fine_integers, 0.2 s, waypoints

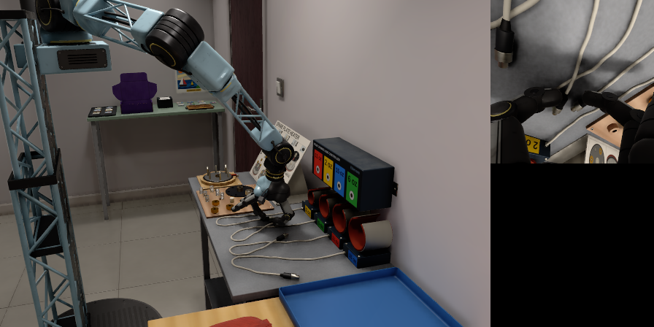R 625 -308 17, -1 22 -98, -63 75 18, 28, tips 0 -26 158, 30 125 157, 0 25 160, -30 125 157. Camera 98 -1534 668, 32 89 -32, 94 -35 -2
62455,-30787,1660,-10298,28801,3279,2770,0,-2646,15795,3034,12502,15674,0,2454,16003,-3035,12504,15672

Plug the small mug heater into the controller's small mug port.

62688,-30522,1241,-10299,28798,3283,2778,0,-2666,15812,3034,12500,15693,0,2422,16063,-3034,12502,15691
